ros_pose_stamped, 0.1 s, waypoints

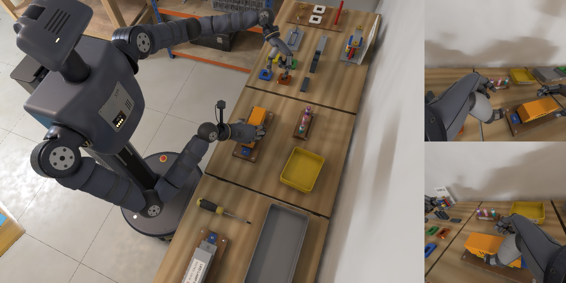R 496 215 112, 4 74 -67, 100 -5 0, 64, tips 15 8 124, 21 86 125, 4 87 125, -12 87 122, -28 91 109. L 532 434 170, -3 -74 -67, -100 4 0, 27, tips 15 -18 124, 15 -76 125, 7 -43 74, -10 -40 66, -21 -39 60. Base. Camera 668 -363 1080, -27 41 -87, 93 35 -12
right_pose: {position: {x: 0.4955, y: 0.2153, z: 0.1117}, orientation: {x: -0.662, y: -0.629, z: -0.296, w: 0.280}}
right_gripper: {position: 0.0635}
right_thumb: {thumb_x: 0.0151, thumb_y: 0.0079, thumb_z: 0.1242}
right_index: {index_x: 0.0210, index_y: 0.0861, index_z: 0.1254}
right_middle: {middle_x: 0.0041, middle_y: 0.0867, middle_z: 0.1253}
right_ring: {ring_x: -0.0124, ring_y: 0.0874, ring_z: 0.1216}
right_little: {little_x: -0.0278, little_y: 0.0912, little_z: 0.1085}
left_pose: {position: {x: 0.5317, y: 0.4343, z: 0.1703}, orientation: {x: 0.631, y: -0.660, z: 0.282, w: 0.294}}
left_gripper: {position: 0.0271}
left_thumb: {thumb_x: 0.0151, thumb_y: -0.0176, thumb_z: 0.1243}
left_index: {index_x: 0.0148, index_y: -0.0760, index_z: 0.1253}
left_middle: {middle_x: 0.0066, middle_y: -0.0434, middle_z: 0.0745}
left_ring: {ring_x: -0.0099, ring_y: -0.0400, ring_z: 0.0665}
left_little: {little_x: -0.0209, little_y: -0.0389, little_z: 0.0596}
base: {forward: 0.0000, left: 0.0000, turn_left: 0.000}

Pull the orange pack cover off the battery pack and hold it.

right_pose: {position: {x: 0.4976, y: 0.2268, z: 0.0797}, orientation: {x: -0.662, y: -0.630, z: -0.292, w: 0.283}}
right_gripper: {position: 0.0515}
right_thumb: {thumb_x: 0.0151, thumb_y: 0.0143, thumb_z: 0.1242}
right_index: {index_x: 0.0210, index_y: 0.0796, index_z: 0.1254}
right_middle: {middle_x: 0.0041, middle_y: 0.0803, middle_z: 0.1254}
right_ring: {ring_x: -0.0124, ring_y: 0.0809, ring_z: 0.1216}
right_little: {little_x: -0.0278, little_y: 0.0862, little_z: 0.1095}
left_pose: {position: {x: 0.5312, y: 0.4346, z: 0.1707}, orientation: {x: 0.631, y: -0.660, z: 0.282, w: 0.294}}
left_gripper: {position: 0.0270}
left_thumb: {thumb_x: 0.0153, thumb_y: -0.0176, thumb_z: 0.1244}
left_index: {index_x: 0.0156, index_y: -0.0763, index_z: 0.1252}
left_middle: {middle_x: 0.0066, middle_y: -0.0435, middle_z: 0.0746}
left_ring: {ring_x: -0.0100, ring_y: -0.0401, ring_z: 0.0666}
left_little: {little_x: -0.0206, little_y: -0.0392, little_z: 0.0594}
base: {forward: -0.0002, left: 0.0000, turn_left: 0.000}
